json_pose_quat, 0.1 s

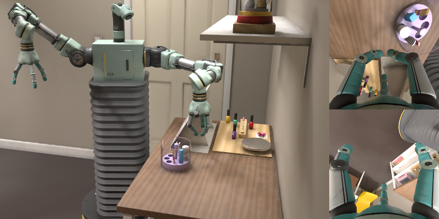R 354 -382 328, 0 0 -100, 0 100 0, 142, tips 0 -82 147, 71 41 147, -71 41 147. L 551 406 153, -1 5 -100, 27 -96 -5, 58, tips 0 17 146, 10 -6 147, -71 -41 146. Base. Camera 1986 242 730, -95 1 -31, 0 100 1
{"right": {"position": [0.354, -0.382, 0.328], "rotation": [0.001, 0.000, -1.000, -0.001], "gripper": 0.142, "thumb": [0.000, -0.082, 0.147], "index": [0.071, 0.041, 0.147], "middle": [-0.071, 0.041, 0.147]}, "left": {"position": [0.551, 0.406, 0.153], "rotation": [0.026, -0.990, -0.137, 0.001], "gripper": 0.058, "thumb": [0.000, 0.017, 0.146], "index": [0.010, -0.006, 0.147], "middle": [-0.071, -0.041, 0.146]}, "base": [0.000, 0.000, 0.000]}

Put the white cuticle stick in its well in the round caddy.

{"right": {"position": [0.355, -0.382, 0.328]}, "left": {"position": [0.557, 0.475, 0.154], "rotation": [0.026, -0.995, -0.094, 0.001]}}
